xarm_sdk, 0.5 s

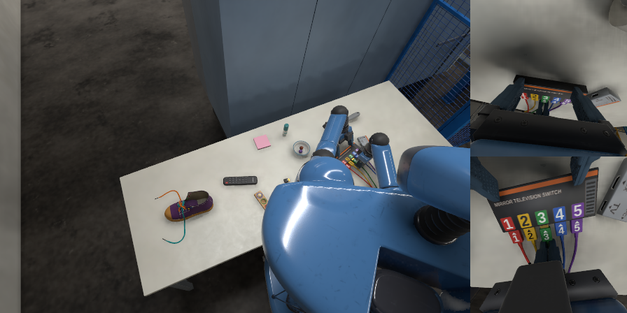R 560 -6 19, 0 0 -100, 88 -47 0, 6. L 612 91 33, -22 -42 -88, 88 -48 1, 93. Base. Camera -251 298 1250, 44 22 -87, 39 -92 -4
right.set_servo_cartesian([559.6, -6.0, 19.2, 180.0, 0.0, 61.8])
right.set_gripper_position(55)
left.set_servo_cartesian([611.8, 90.7, 33.1, 179.5, 28.5, 61.0])
left.set_gripper_position(838)
base.move(0.0, 0.0, 0.0)

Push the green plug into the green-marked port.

right.set_servo_cartesian([567.2, 5.2, 21.7, 179.6, -1.4, 62.2])
right.set_gripper_position(1)
left.set_servo_cartesian([604.2, 85.2, 15.8, 179.8, 28.7, 61.1])
left.set_gripper_position(849)
base.move(0.0, 0.1, 0.0)
